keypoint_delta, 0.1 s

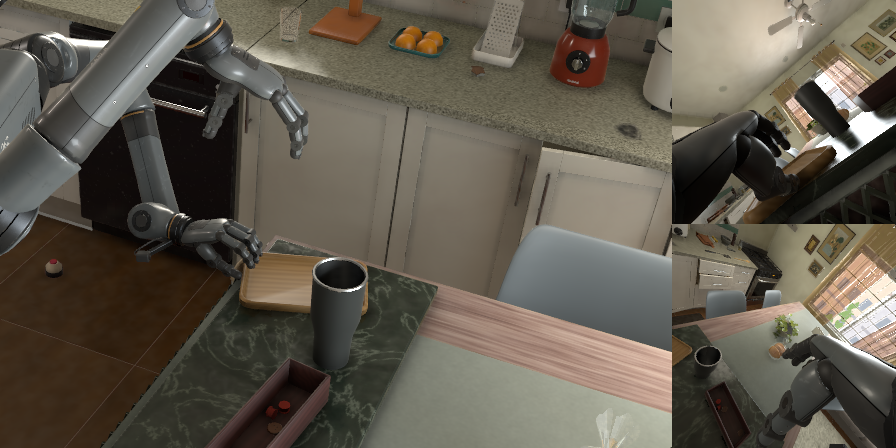R -52 657 1188, 0 100 0, 100 0 -5, 96, tips 17 -13 122, 29 106 124, 6 107 125, -18 107 121. L -77 1172 1580, 76 58 -30, -53 82 22, 36, tips 16 -20 123, 26 -73 124, 6 -73 124, -15 -73 121. Camera 2175, 5 55 83, 100 -9 0

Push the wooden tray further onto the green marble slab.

R500500500 L500501500498504501503496499t501500500i500500500m500500500r500501500
